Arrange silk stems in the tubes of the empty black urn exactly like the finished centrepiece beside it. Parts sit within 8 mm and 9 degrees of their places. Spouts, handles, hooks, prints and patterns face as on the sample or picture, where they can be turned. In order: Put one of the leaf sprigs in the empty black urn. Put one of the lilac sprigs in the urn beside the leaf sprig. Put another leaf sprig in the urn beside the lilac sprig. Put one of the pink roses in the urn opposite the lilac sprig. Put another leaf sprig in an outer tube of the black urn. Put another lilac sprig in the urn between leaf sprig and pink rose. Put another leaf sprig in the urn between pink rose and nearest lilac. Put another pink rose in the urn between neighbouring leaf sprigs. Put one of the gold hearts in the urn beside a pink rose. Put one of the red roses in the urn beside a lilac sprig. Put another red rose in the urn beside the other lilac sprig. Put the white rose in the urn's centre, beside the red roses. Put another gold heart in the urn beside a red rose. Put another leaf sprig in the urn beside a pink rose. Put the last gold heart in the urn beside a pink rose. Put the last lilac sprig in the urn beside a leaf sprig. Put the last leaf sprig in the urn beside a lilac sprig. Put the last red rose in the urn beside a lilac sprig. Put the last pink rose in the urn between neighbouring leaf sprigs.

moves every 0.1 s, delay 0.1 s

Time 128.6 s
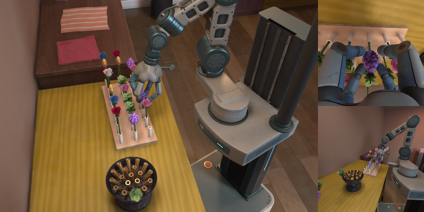C545 R488726483479597486458478412037t500473658i531500657m500529658r472500657e559620502

Rt500505500i496500500m500495500r505500500
Rt500506500i496500500m500495500r505500500
Rt500500499i496500501m500500499r500500499
Ri496500500m500500499r499500499
Ri495500500
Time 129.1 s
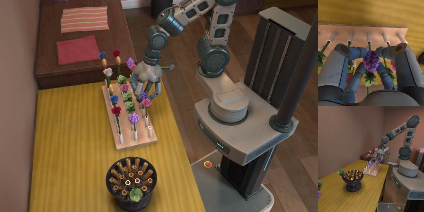C545 R487726483479597486458478412034t500475658i525500658m500527658r474500657e559620502

Ri495500500
R500499500t500502499i497500498m500496498r503500499
R500492500t500505498i493500496m500491496r509500497
R500483500t500508497i488500494m500486495r513500495
R500472500t500506498i490500496m500489496r510500496
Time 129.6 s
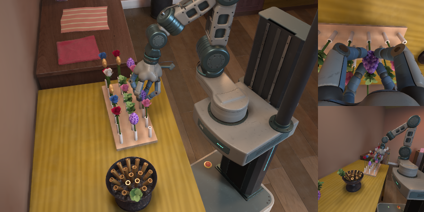C545 R487723483479597486458478412030t500476656i522500657m500525657r475500657e561621502

R500464500
R500458500t500506497i489500495m500489495r511500495
R500454499500500500500t500508497i488500495m500487495r513500495
R501449497501500501500i486500494m500485494r514500494
R501446493501499502500t500508497
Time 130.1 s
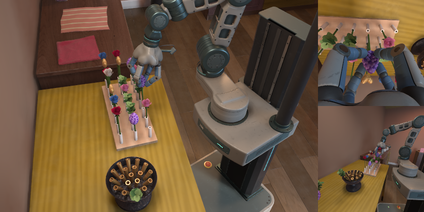C545 R488700483477596486458478412030t500477656i522500657m500525657r475500657e572622503

R501451482502498502500
R500459471503498502500
R498472457504498503500
R497484448504498504500
R499495443504498504500e446496513
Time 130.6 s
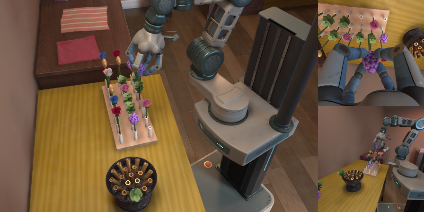C545 R487681466472596490462480410030t500477656i522500657m500525657r475500657e566626510

R500501442504498504500e442490495
R502503442505498504500e448489475
R502504442505498505500
R504506442505498505500t500507497i489500495m501488495r512500495
R505505443505498505500t500506498i491500496m501489496r511500496
